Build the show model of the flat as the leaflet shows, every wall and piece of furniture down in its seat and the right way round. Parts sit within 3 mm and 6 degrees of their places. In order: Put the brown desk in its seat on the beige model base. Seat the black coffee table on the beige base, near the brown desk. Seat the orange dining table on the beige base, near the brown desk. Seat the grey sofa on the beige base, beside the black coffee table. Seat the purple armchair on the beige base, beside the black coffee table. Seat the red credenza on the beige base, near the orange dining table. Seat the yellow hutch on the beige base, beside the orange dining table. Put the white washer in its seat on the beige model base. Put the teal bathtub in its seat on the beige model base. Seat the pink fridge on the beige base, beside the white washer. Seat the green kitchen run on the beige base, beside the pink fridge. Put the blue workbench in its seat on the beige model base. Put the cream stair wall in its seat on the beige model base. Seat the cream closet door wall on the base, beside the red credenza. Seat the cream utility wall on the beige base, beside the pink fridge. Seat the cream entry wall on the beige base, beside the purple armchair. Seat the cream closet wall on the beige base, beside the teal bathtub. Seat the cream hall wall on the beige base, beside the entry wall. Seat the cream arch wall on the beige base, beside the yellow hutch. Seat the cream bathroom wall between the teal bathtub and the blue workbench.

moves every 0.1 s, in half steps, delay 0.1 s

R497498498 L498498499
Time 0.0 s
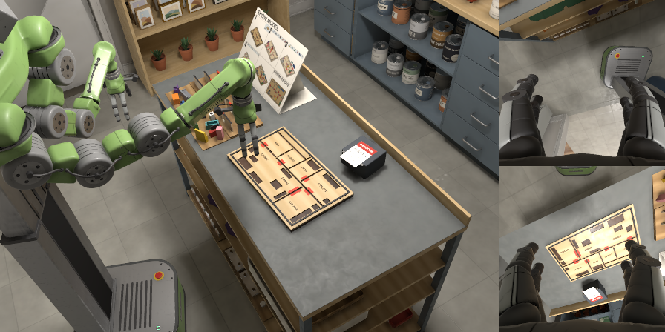C547 R476765526500600500488500599126t518426647i518574647m482574647r482426647e412721488 L348798618500600500512500401126t518574647i518426647m482426647r482574647e333754545

B503499501
B511496503
B522492507
B533489510
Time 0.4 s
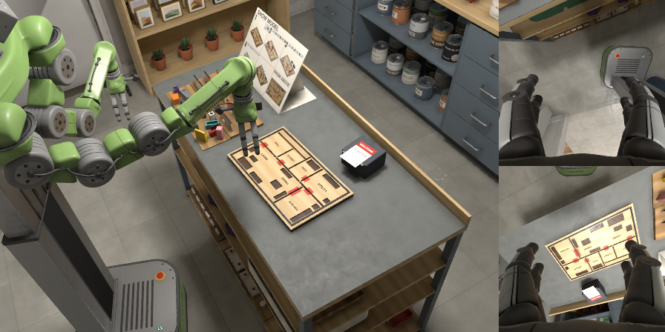C547 R478765527500600500487500599126t518426647i518574647m482574647r482426647e414721488 L349798618500600500513500401126t518574647i518426647m482426647r482574647e335754544

B542486513
L511500496 B548484514
R507504498 B551483515
B551483516
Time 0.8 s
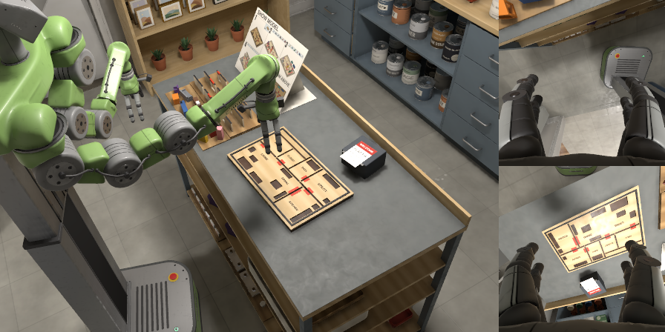C547 R497766529500600500483500599126t518426647i518574647m482574647r482426647e431721488 L364798615500600500517500401126t518574647i518426647m482426647r482574647e350754541

B547484515
B541486513
B534489510
B524492507
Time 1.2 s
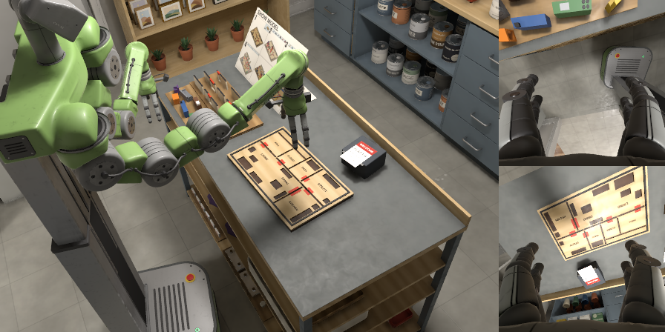C547 R516766533500600500479500598126t518426647i518574647m482574647r482426647e452721489 L380798613500600500521500402126t518574647i518426647m482426647r482574647e369754539

B513495504
hold
hold
hold
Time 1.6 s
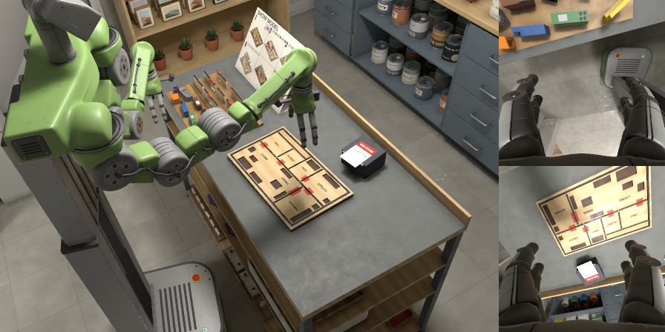C547 R520766533500600500478500598126t518426647i518574647m482574647r482426647e459721489 L383798612500600500522500402126t518574647i518426647m482426647r482574647e375754538

hold
hold
hold
hold
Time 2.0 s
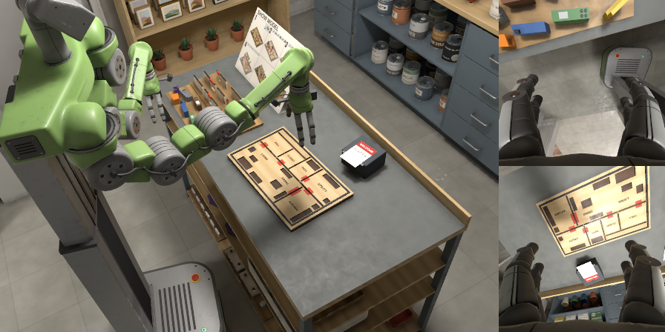C547 R519765534500600500478500598126t518426647i518574647m482574647r482426647e459721489 L383798612500600500522500402126t518574647i518426647m482426647r482574647e375754538

hold
hold
L494498498
R498498496 L500498497
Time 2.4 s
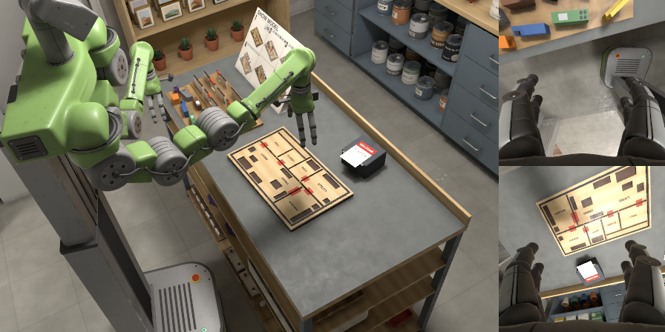C547 R520765533500600500478500598126t518426647i518574647m482574647r482426647e459721489 L383798612500600500522500402126t518574647i518426647m482426647r482574647e375754538

R504500490500502500500 L511496499500508500500
R510500482500504500500 L528494501500518500500
R517498472500506500500 L553490504500532500500
R523498459500508500500 L577486506500546500500
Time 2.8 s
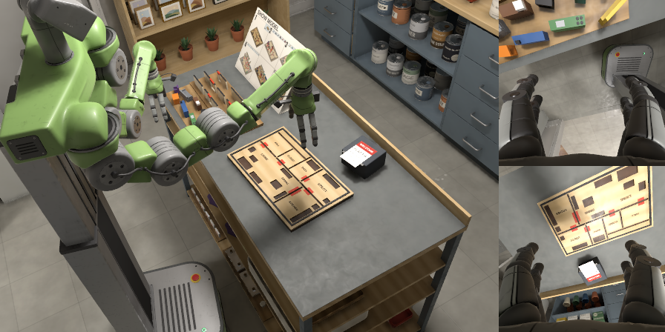C547 R521765532500600500480500598126t518426647i518574647m482574647r482426647e460721488 L387798613500600500513500401126t518574647i518426647m482426647r482574647e375754539

R530498444500512500500 L600482511501562498500
R536498435500514500500 L616480514501572498500
R540498424500516500500 L624480513500576500500e535496557
R544498414500518500500e514498478 L624478513500576497500e546498562
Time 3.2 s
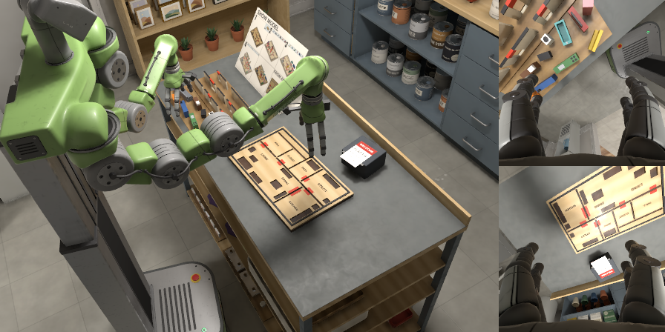C547 R528765520500600500489500599126t518426647i518574647m482574647r482426647e463721483 L409794616499600500467500406126t518574647i518426647m482426647r482574647e378753546

R546498402500520500500e524498452 L617478512500572497500e528498535
R546498394501520498500e525498447 L606480510500566497500e551482548
R542498385501522498500 L588482509498556499500
R538500379500524500500 L570484508501544498500
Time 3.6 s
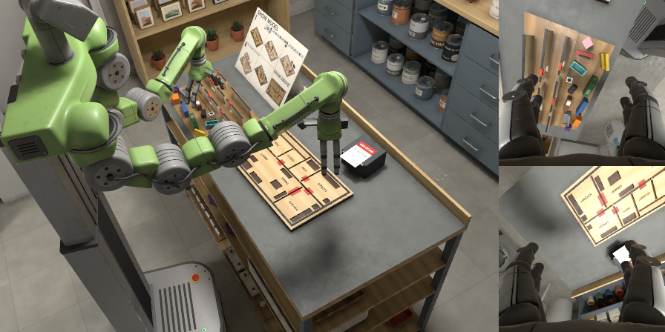C547 R539765499500600500503500600126t518426647i518574647m482574647r482426647e468721473 L434791618499600499425499434126t518574647i518426647m482426647r482574647e388750558

R533498375500526500500 L551490505501532498500e533490523
R529496371498526499500 L534492503501522498500e524490515
R523498368498524499500 L518494500500514497500e513494509
R517498369500524500500e509502463 L507498498e506494502
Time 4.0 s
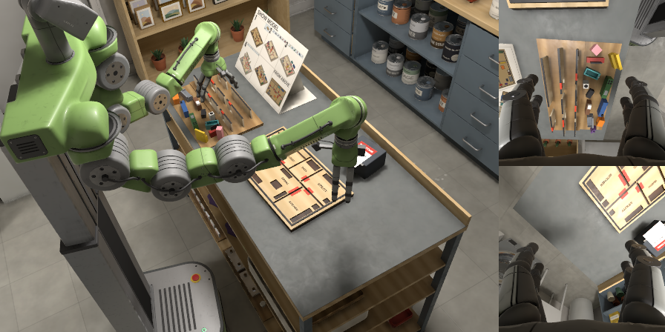C547 R546765473500600500522500598126t518426647i518574647m482574647r482426647e472721460 L444789620499600500412499452126t518574647i518426647m482426647r482574647e396747563

R510498370500524500500e514500438 L501498498501502498500
R506498372500524500500e510498440
R501500378500522500500e506498442
R495498384498522499500e504498445
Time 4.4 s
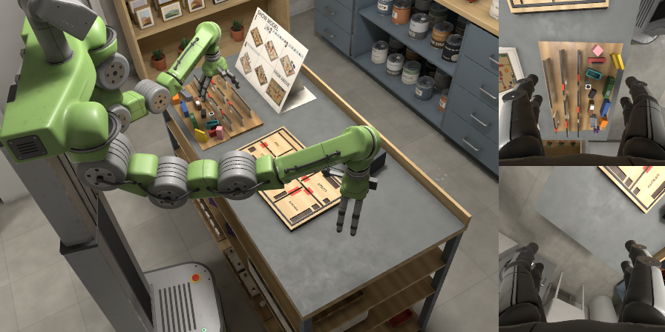C547 R549765446500600501539499592126t518426647i518574647m482574647r482426647e474721446 L445789620500600500411500454126t518574647i518426647m482426647r482574647e396747563

R490498390497520500500
R488498399497520500500
R484498412500518500500
R485498423500516500500
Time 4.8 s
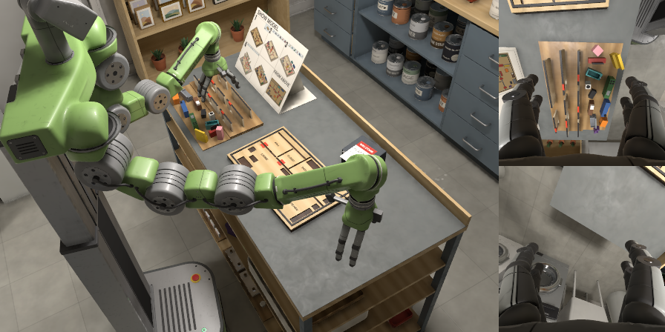C547 R548765423500600500552500585126t518426647i518574647m482574647r482426647e473721434 L445789620500600500411500454126t518574647i518426647m482426647r482574647e396747563

R485498436500512500500
R485498447498510499500
R489498464498506499500
R492498479500504500500
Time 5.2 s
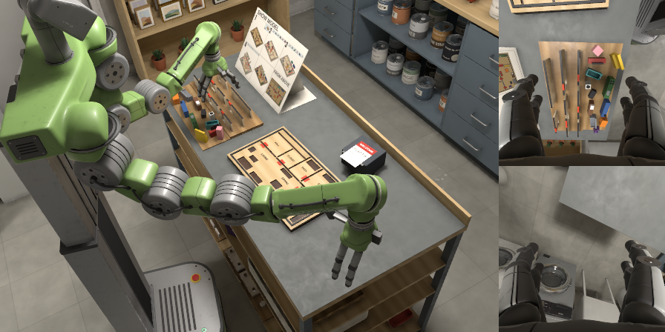C547 R545765410500600500560500580126t518426647i518574647m482574647r482426647e472722427 L445789620500600500411500454126t518574647i518426647m482426647r482574647e396747563

R494498492
hold
R497498500
hold
hold
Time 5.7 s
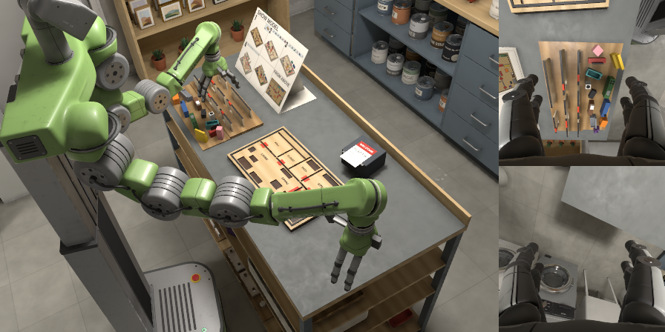C547 R545765408500600500561500580126t518426647i518574647m482574647r482426647e472722425 L445789620500600500411500454126t518574647i518426647m482426647r482574647e396747563

hold
R494498500 L496498499
R493496499
hold
L497498500
R496498502
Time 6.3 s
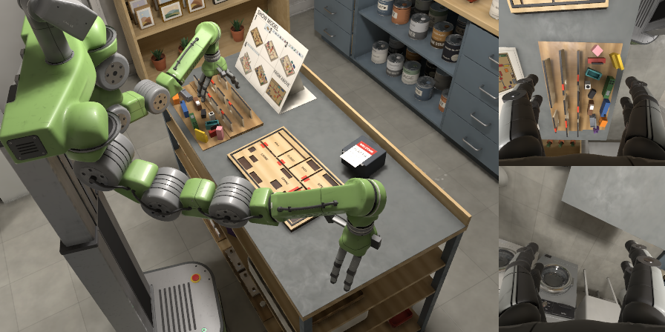C547 R545765408500600500560500580126t518426647i518574647m482574647r482426647e471722425 L445788620500600500411500454126t518574647i518426647m482426647r482574647e396747563

hold
L495502503t500494500i500506500m500506500r500494500
L488506511t500489500i500511500m500511500r500489500
L477514523500502500500t500489500i500512500m500512500r500489500
L464526538t500491500i500511500m500511500r500489500
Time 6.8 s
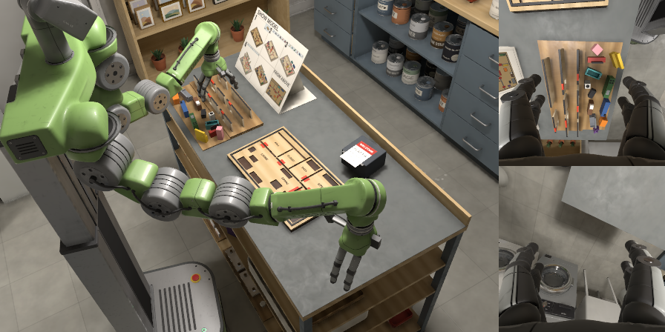C547 R545765408500600500560500580126t518426647i518574647m482574647r482426647e471722425 L444789620500600500411500454119t518568647i518433647m482433647r482567647e396747564

L451538556500504500500t500494500i500511500m500511500r500489500
L439546569500504500500t500495500i500511500m500511500r500489500
L431552575500504500500t500495500i500511500m500511500r500489500
L428556578500506500500t500493500i500511500m500511500r500489500
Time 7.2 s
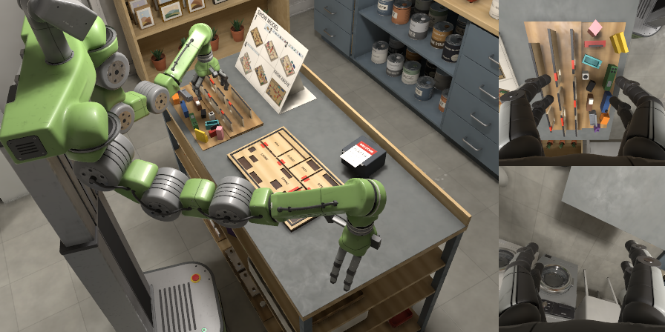C547 R544765408500600500560500580126t518426647i518574647m482574647r482426647e471722425 L434797631500600500410500456095t518557647i518447647m482447647r482553647e394751569

L433554577503506500500t500492500i500511500m500511500r500489500
L439550569503504500500t500491500i500511500m500511500r500489500
L447544557503504500500t500491500i500512500m500512500r500488500
L456540547t500491500i500512500m500512500r500488500e492516530
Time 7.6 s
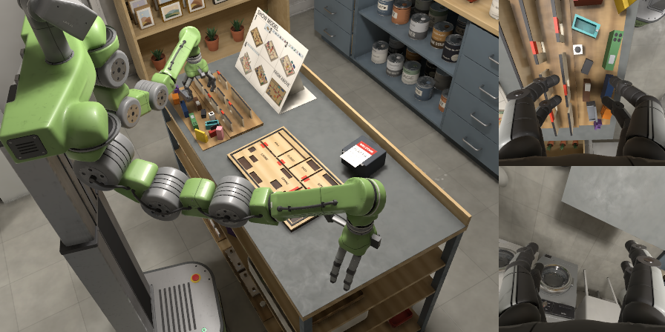C547 R544765408500600500560500580126t518426647i518574647m482574647r482426647e471722425 L421808647500600499409500459072t518548647i518460647m482460647r482540647e391756577

L468534533t500492500i500512500m500512500r500488500
L479526521502502501500t500489500i500512500m500512500r500488500
L487516512t500488500i500506500m500506500r500494500
L492512503t500487500i500505500m500505500r500495500
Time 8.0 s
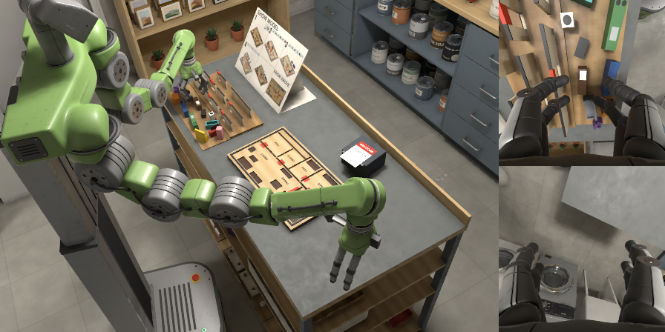C547 R544765408500600500561500580126t518426647i518574647m482574647r482426647e472722425 L414816655500600499408500461046t518536647i518475647m482475647r482526647e389758583

L497504500t500497499i500505499m500505499r500495499
Lt500490497i500518494m500518494r500482494
Lt500495500i500500499m500500499r500499500
Lt500491498i500508497m500508497r500492497
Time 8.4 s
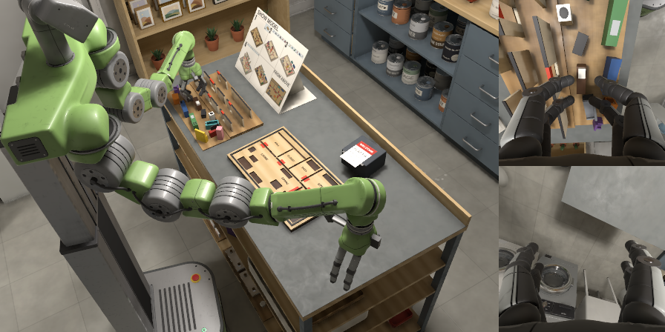C547 R544765408500600500561500580126t518426647i518574647m482574647r482426647e472722425 L413818656500600500408500461025t518525646i518484645m482484645r482516645e389758583

Lt500500502i500492503m500492503r500508503
Lt500501501r500507502
hold
Lt500501500
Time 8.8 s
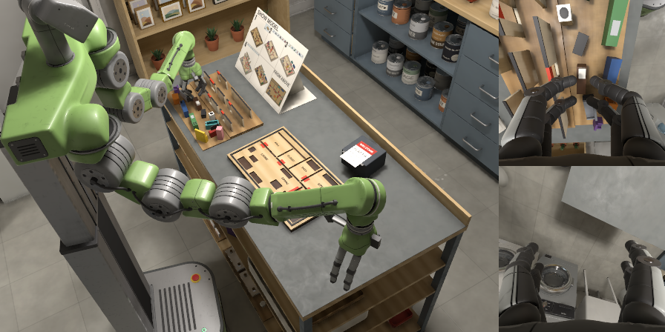C547 R544765408500600500560500580126t518426647i518574647m482574647r482426647e472722425 L413818656500600500408500461021t518520647i518483646m482483646r482518646e389758583

Lr500501500
Li500499500m500499500
L498500499
L498504499
L498514499
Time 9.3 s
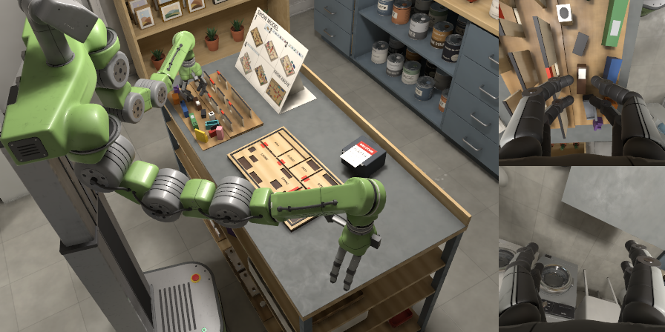C547 R544765408500600500561500580126t518426647i518574647m482574647r482426647e472722425 L413818656500600500408500461025t518521647i518479647m482479647r482521647e389758583

L498528499
L498544499
L497546497
L497538497
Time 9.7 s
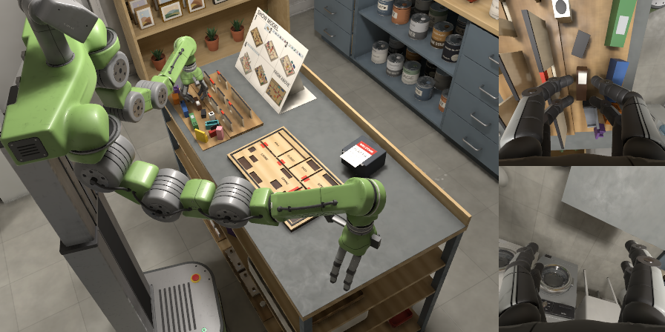C547 R544765408500600500561500580126t518426647i518574647m482574647r482426647e472722425 L413825656500600500408499461026t518521647i518479647m482479647r482521647e389760583

L498524499
L498512499
L498504499
L498502499
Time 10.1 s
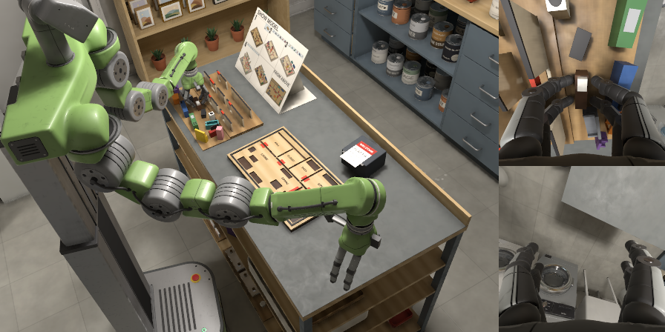C547 R544765408500600500561500580126t518426647i518574647m482574647r482426647e472722425 L413830656500600500408500461026t518521647i518479647m482479647r482521647e389761583

hold
hold
L498498499
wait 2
L500498497
hold
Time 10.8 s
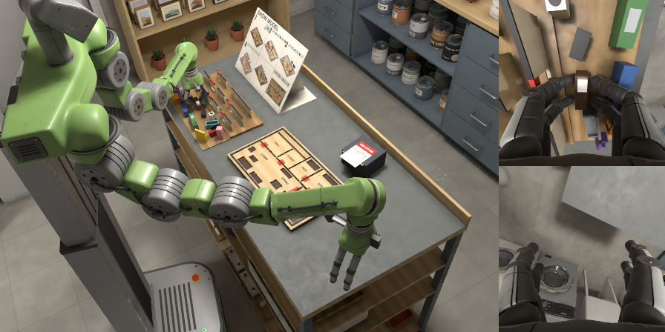C547 R544765408500600500561500580126t518426647i518574647m482574647r482426647e472722425 L413830656500600500408500461026t518521647i518479647m482479647r482521647e389762583

L498498499
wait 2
Lt500495500i500505500m500505500r500495500
hold
Lt500495500i500506500m500506500r500495500
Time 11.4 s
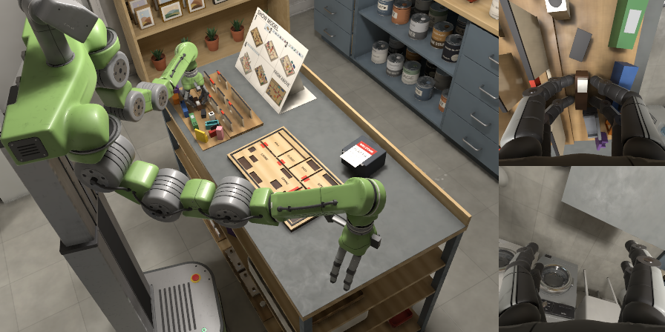C547 R544765408500600500561500580126t518426647i518574647m482574647r482426647e472722425 L413830656500600500408500461021t518518647i518481647m482481647r482519647e389762583

Lt500497499i500505498m500505498r500495498
Lt500492497i500512495m500512495r500488495
Lt500487495i500519492m500518492r500482492
Lt500487494i500519492m500519492r500481492
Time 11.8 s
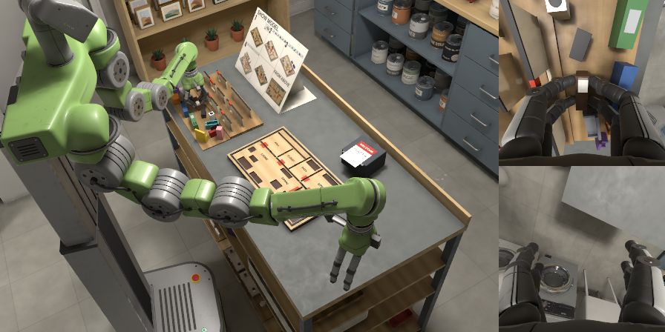C547 R544765408500600500561500580126t518426647i518574647m482574647r482426647e472722425 L413830656500600500408500461016t518516647i518484646m482484646r482516646e389762583

Lm500518492
hold
hold
L498486499
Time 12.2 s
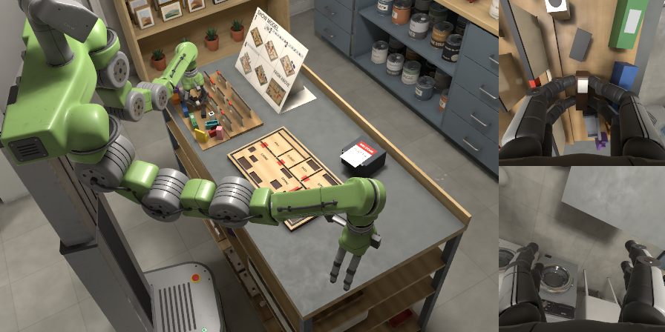C547 R544765408500600500561500580126t518426647i518574647m482574647r482426647e472722425 L413830656500600500408500461015t518515646i518485646m482485646r482515646e389762583

L503470497
L512448489
L525432477
L551432457500498500500
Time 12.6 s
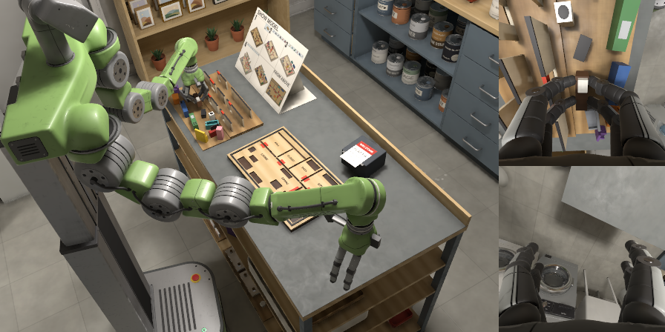C547 R544765408500600500561500580126t518426647i518574647m482574647r482426647e472722425 L415822654500600500408500461015t518515646i518485646m482485646r482515646e390760582

L575444439498496499500
L590468425498496499500
L597486420497496500500
L601500416497496500500
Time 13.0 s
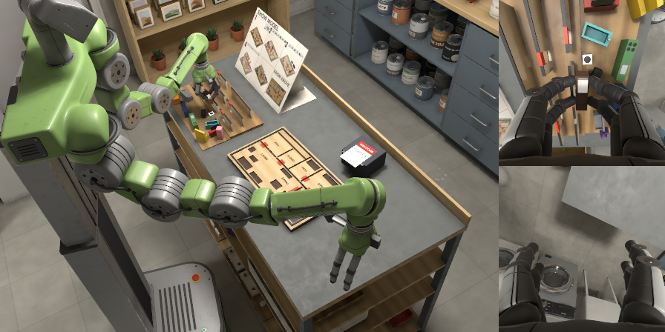C547 R544765408500600500561500580126t518426647i518574647m482574647r482426647e472722425 L431813641500600501409500459015t518515646i518485646m482485646r482515646e393758575

L599504414498496499500
L592508408498496499500
L586508402498496499500
L577510394498496499500
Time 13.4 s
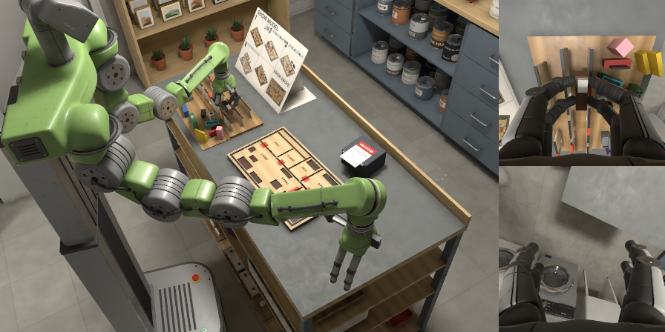C547 R545765408500600500561500580126t518426647i518574647m482574647r482426647e472722425 L452814623499600500410499456015t518515646i518485646m482485646r482515646e399757567

L568510389498496499500
L559508384498496499500
L551508382498496499500
L542508377498496499500
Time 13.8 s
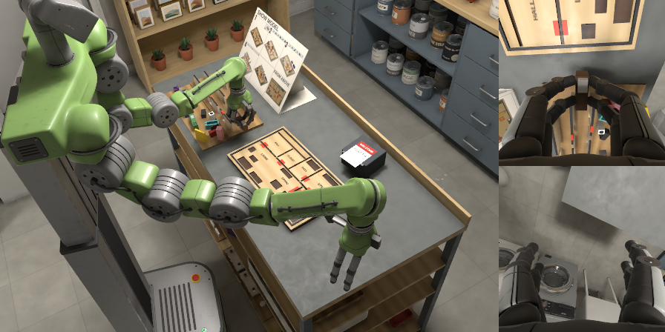C547 R545765408500600500561500580126t518426647i518574647m482574647r482426647e472722425 L467816599499600500411500453015t518515646i518485646m482485646r482515646e402758558

L532508373497496497500
L523510374496496499500
L517510374497496500500
L516510379498496499500
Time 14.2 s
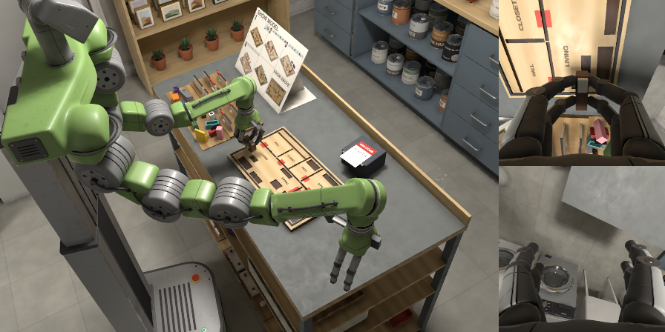C547 R544765408500600500561500580126t518426647i518574647m482574647r482426647e472722425 L474818572500600500413500451015t518515646i518485646m482485646r482515646e400758549

L514512387498496499500
L512514404
L508516422497498500500
L506516444
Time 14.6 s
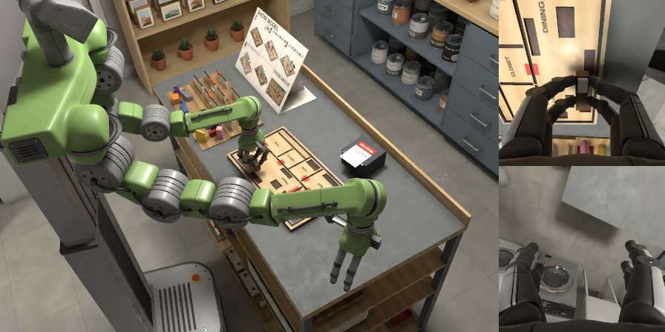C547 R545765408500600500560500580126t518426647i518574647m482574647r482426647e472722425 L477821549500600500414500449015t518515646i518485646m482485646r482515646e399758542

L505516464
L500514482498498499500
L498508493
L497504500498500499500
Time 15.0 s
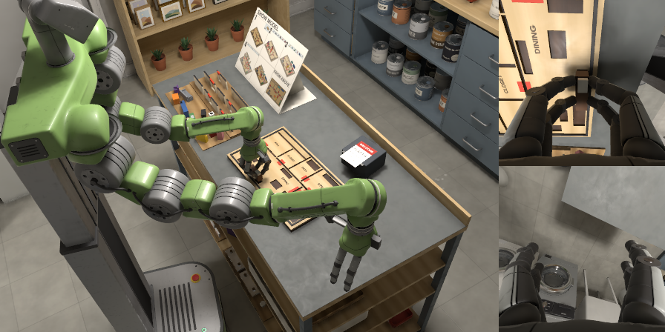C547 R545765408500600500560500580126t518426647i518574647m482574647r482426647e472722425 L478824542500600499415500448015t518515646i518485646m482485646r482515646e400758540

hold
hold
hold
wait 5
L496500505
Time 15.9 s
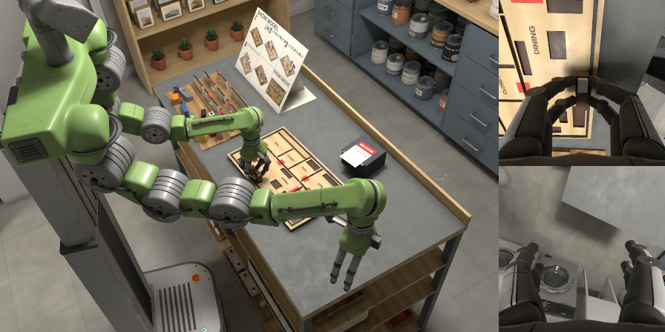C547 R545765408500600500561500580126t518426647i518574647m482574647r482426647e472722425 L478824542500600499415500448015t518515646i518485646m482485646r482515646e400759540

hold
hold
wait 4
L497504500
L496508502
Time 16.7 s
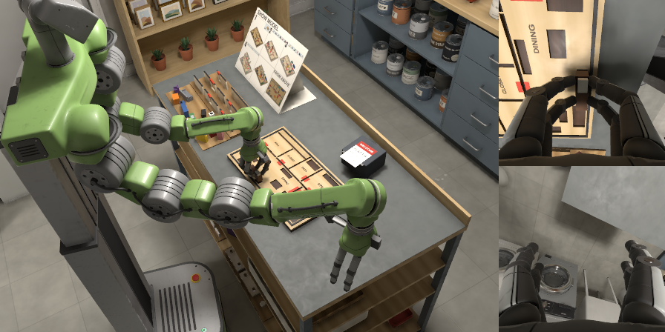C547 R545765408500600500561500580126t518426647i518574647m482574647r482426647e472722425 L478825542500600499415500448015t518515646i518485646m482485646r482515646e400759540

L496510502
L499508502
L499508502
L499506502
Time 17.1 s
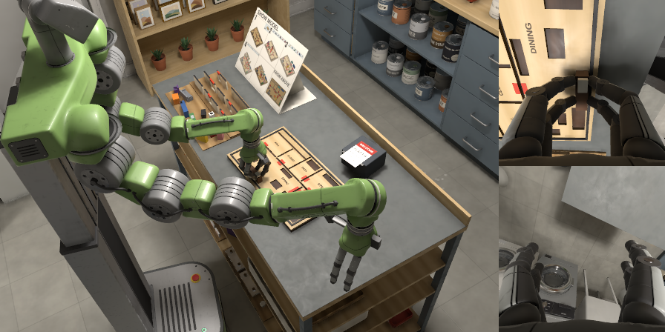C547 R545765408500600500561500580126t518426647i518574647m482574647r482426647e472722425 L478827542500600499415500448015t518515646i518485646m482485646r482515646e400759540

L497506500
L497504500
hold
hold
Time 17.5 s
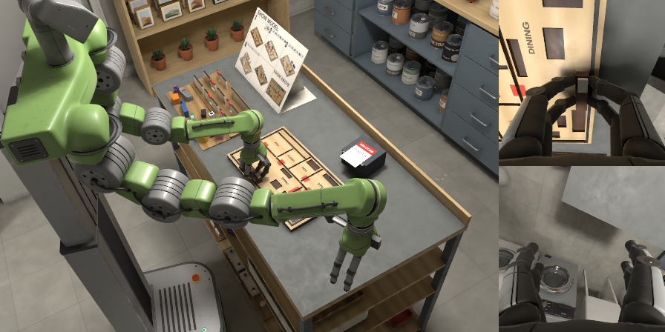C547 R545765408500600500561500580126t518426647i518574647m482574647r482426647e472722425 L478828542500600499415500448015t518515646i518485646m482485646r482515646e400760540

hold
L499502502t500494498i500510497m500509497r500491497
Lt500499500i500501500m500501500r500499500
Lt500501500i500499500m500499500r500501500
L496500502t500501500i500498500m500498500r500501500
Lt500502500i500498500m500498500r500502500
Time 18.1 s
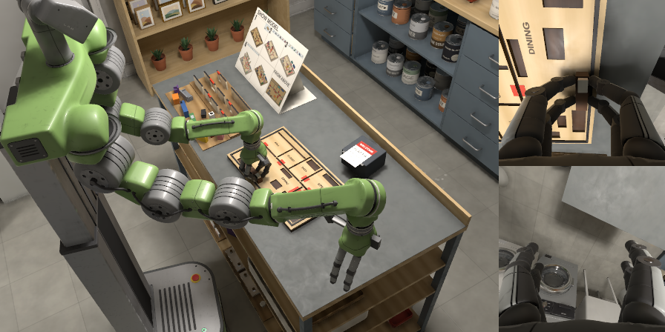C547 R544765408500600500561500580126t518426647i518574647m482574647r482426647e472722425 L478828542500600499415500448018t518517646i518483647m482483646r482517646e400760540

L499496502t500503500i500498500m500498500r500502500
L499484502t500508500i500492500m500492500r500508500
L496470505t500513500i500486500m500486500r500514500
L488458516500494503500t500511500
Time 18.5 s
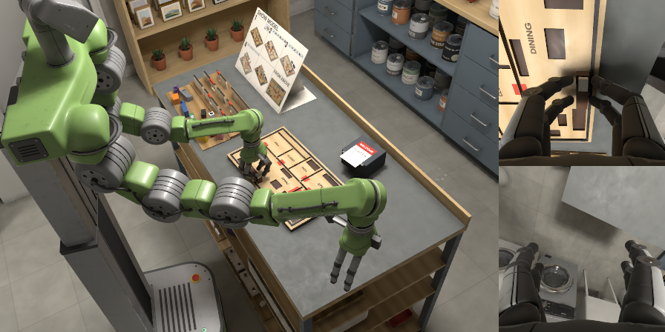C547 R545765408500600500561500580126t518426647i518574647m482574647r482426647e472722425 L478826542500600499415500448030t518523647i518478647m482478646r482522646e400760540

L480450535500488506500t500507500
L464454565499478510500
L452466594499468513500
L442480611500462516500
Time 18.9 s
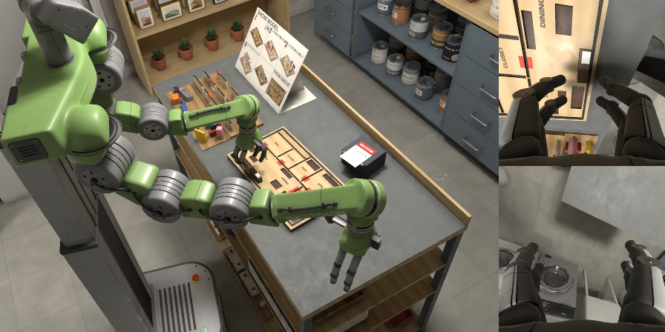C547 R545765407500600501561500580126t518426647i518574647m482574647r482426647e472722425 L472817552496600498422496438049t518532647i518468647m482468646r482532646e398756542

L438490616501460520500
L438494619504460520500
L438496619505460518500
L437498620507458519500e517492541
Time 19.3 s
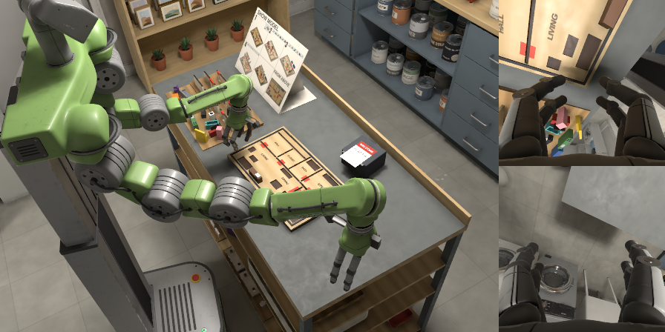C547 R544765408500600500561500580126t518426647i518574647m482574647r482426647e472722425 L460815577484599496444488418049t518533647i518468647m482468646r482532646e398752548

L438498619507458519500e520492547
L438498619510460519500e523490552
L438496619510460519500e524488558
L437496617511462521500
